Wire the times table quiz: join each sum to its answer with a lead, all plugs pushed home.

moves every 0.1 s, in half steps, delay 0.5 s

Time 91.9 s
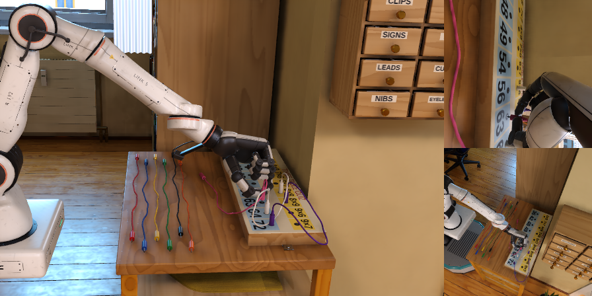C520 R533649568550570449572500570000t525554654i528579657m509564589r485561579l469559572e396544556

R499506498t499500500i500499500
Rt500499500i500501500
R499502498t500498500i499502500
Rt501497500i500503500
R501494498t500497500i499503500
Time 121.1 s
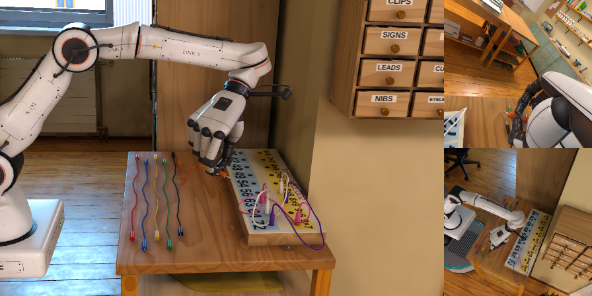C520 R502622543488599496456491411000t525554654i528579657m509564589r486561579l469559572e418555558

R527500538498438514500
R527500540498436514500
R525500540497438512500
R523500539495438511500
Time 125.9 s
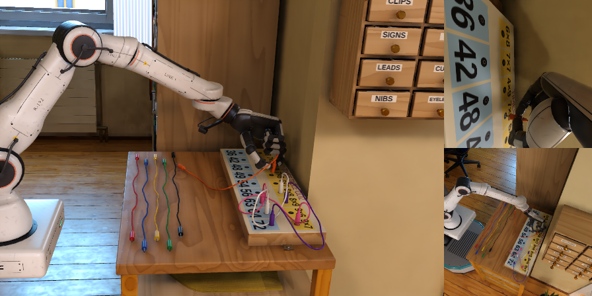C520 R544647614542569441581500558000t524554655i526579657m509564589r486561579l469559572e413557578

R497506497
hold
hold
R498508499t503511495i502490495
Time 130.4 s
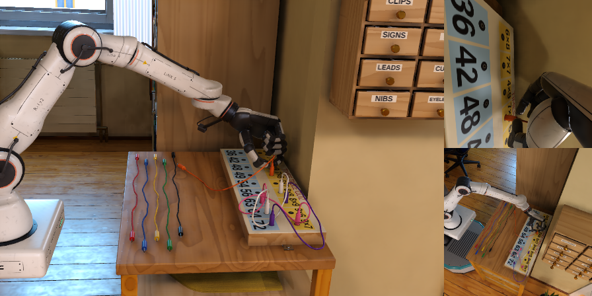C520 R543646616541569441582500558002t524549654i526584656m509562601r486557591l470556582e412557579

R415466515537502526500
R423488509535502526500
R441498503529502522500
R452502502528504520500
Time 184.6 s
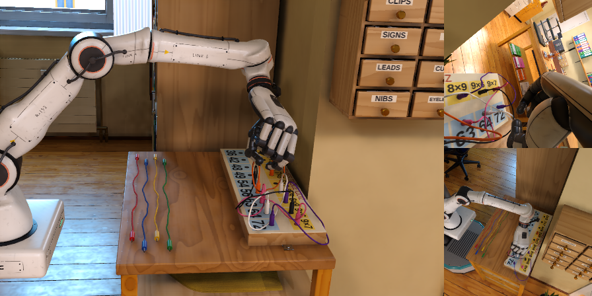C520 R528623555469591474561498421003t524549654i526585657m509562605r486557594l470555585e424561566

R442502470492580481500
R437502471490578483500
R437504471488578484500
R435508471485578486500
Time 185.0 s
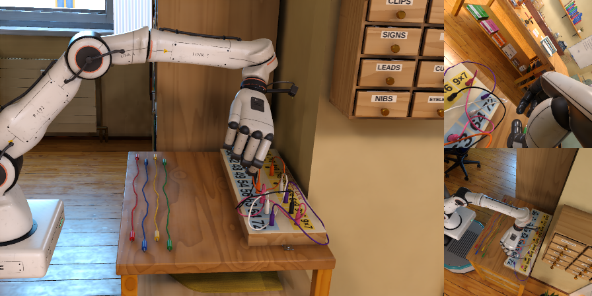C520 R517624549477597496507498400003t524549654i526585657m509562605r486557594l470555585e424560563

R431514470482576489500
R424526468481574493500
R422540467481572495500
R424560466482564497500
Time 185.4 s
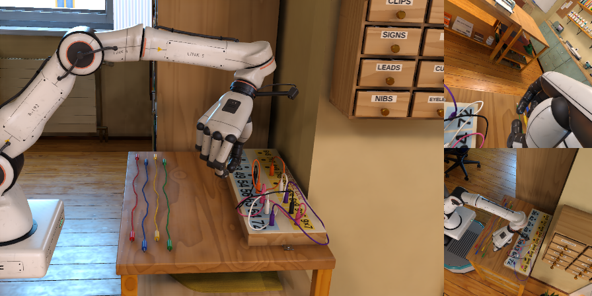C520 R504624543496600500444497417003t524549654i526585657m509562605r486557594l470555585e420556558

R426576466484554500500
R439586474491534502500
R456584480498514501500
R472570487499504502500
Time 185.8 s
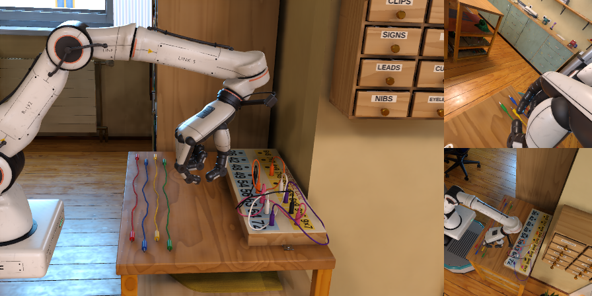C520 R491629537502599488411496454003t524549654i526585657m509562605r486557594l470555585e416554555

R485552494
R492526498
R496506499
hold
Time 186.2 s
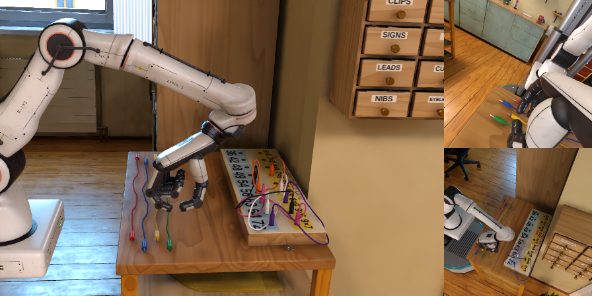C520 R476648529498598478401495487003t524549654i526585657m509562605r486557594l470555585e414552551

hold
hold
R498502491
R500506485
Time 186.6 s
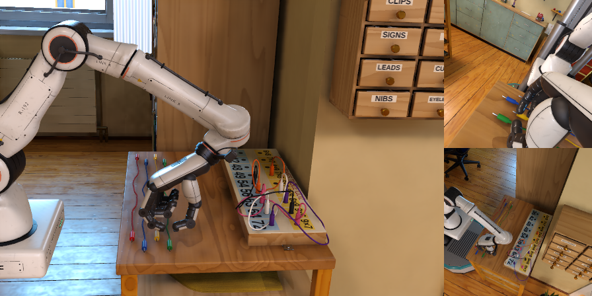C520 R475656529497597478401494487003t524549654i526585657m509562605r486557594l470555585e415553551

R501510482
R501512482
R500512485
R498510491
R499508496
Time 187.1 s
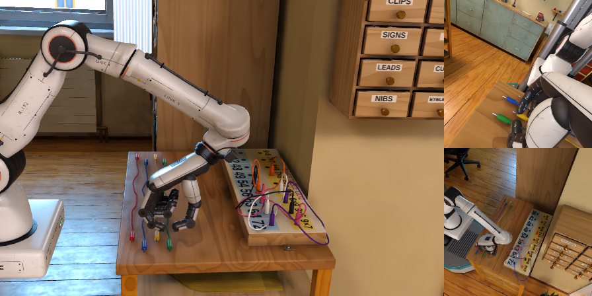C520 R474656528497598478401494487003t524549654i526585657m509562605r486557594l470555585e415553550

R498510499
R498510501
R498506501t500502500i500497500
R498500499501500498500t500505500i500495500
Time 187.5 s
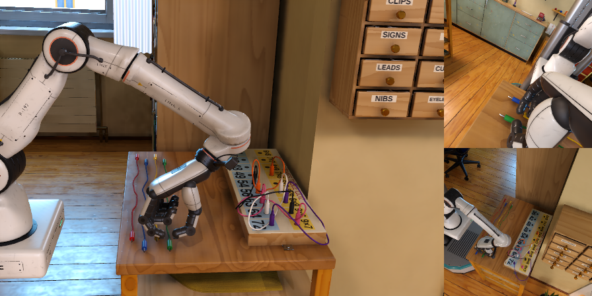C520 R475659525497598478401494487003t524549654i526585657m509562605r486557594l470555585e417554549

Ri500495500
Rt500504500i501495500
Rt500503500i501495500
R498500499t500500499i500498498r500500499
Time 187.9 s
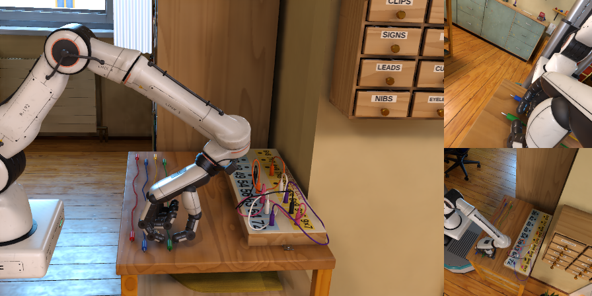C520 R475661524497598478401494487003t524549654i526585657m509562605r486557594l470555585e418554549

Rt501505497i501494496m500500497r500501496l500501497
Rt501509495i501491494m500499495r500500496l501500496
Rt502510495i502491495r500500496l501501496
Rt501511494i502490495m500500495r500500496l501501496
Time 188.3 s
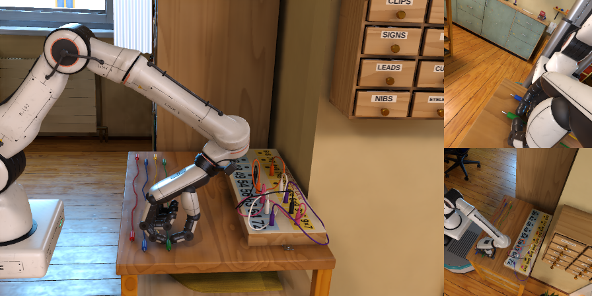C520 R475661524498598478401495487000t525553655i526580657m509562605r486557594l470555585e417554549

R498500499m500500495r500500496
Rr500501496l501501497
Rm500500496r500501496l500501497
R498502499m500500496r500501496l500501497
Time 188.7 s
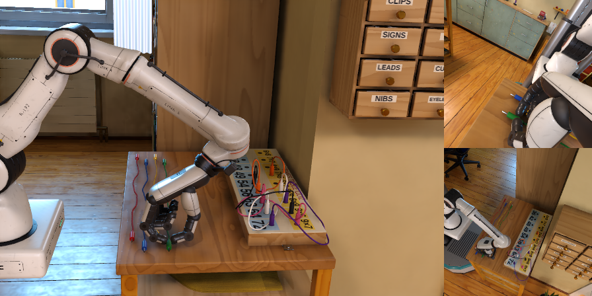C520 R475661524498598478401495487000t524552655i526579657m509562602r486557591l470556582e417554549

hold
R498500499m500501496r499501497l500501497
hold
hold
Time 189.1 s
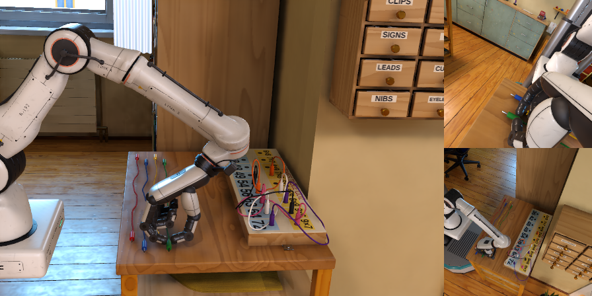C520 R475661524498598478401495487000t524552655i526579657m509561596r486557586l470557578e417554549

Rt501506498i501495498
Rt500500501i500499500m500499502r500500501l500499501
Rt500499500i500501500
Rt500498500i500502500
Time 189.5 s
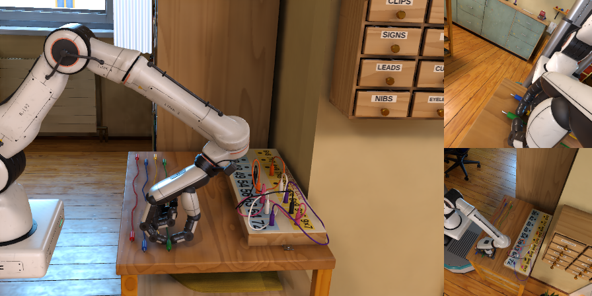C520 R475661524498598478401495487000t524552654i526580657m509562592r486558582l470558575e417554549

Rt500497500i500503500
Rt500497500i499504500m500500502r500499502l501500502
Rm500500507r500497504
Rm500500509r500499508l502497505
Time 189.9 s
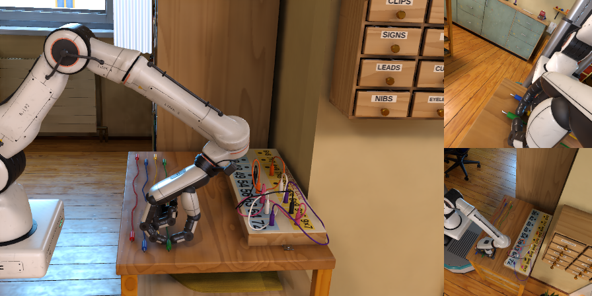C520 R475661524498598478401495487000t525553655i526580657m509562590r486559581l469559573e417554549

Rm499500509l501496505
Rm499501506r500501505l501497504
Rm499500503r500500503l500500503
Rm500501503r500500503l501500502
